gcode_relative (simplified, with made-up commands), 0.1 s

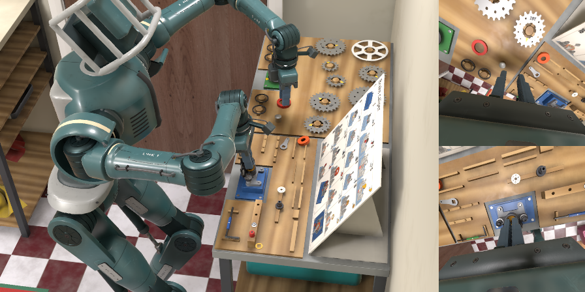R 398 -6 79, 18 0 -98, -1 -100 0, 4. L 467 242 112, -1 -1 -100, 33 -94 0, 24. Base. Camera 630 -1411 1428, -16 73 -67, 98 17 -5

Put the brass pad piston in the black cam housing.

T1 G91 G1 X-1.0 Y0.1 Z-0.2 A0.0 B0.0 C0.0 S0.0
